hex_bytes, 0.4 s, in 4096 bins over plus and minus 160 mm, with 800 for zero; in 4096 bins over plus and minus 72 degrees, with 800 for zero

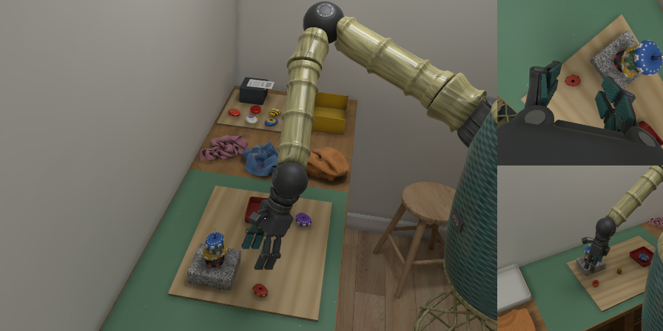R 56 963 1039, -30 95 -12, -39 0 92, 72. Camera 1112, 2 55 83, 100 -3 0

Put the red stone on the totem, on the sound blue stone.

6D67A2A898797FB6955C4
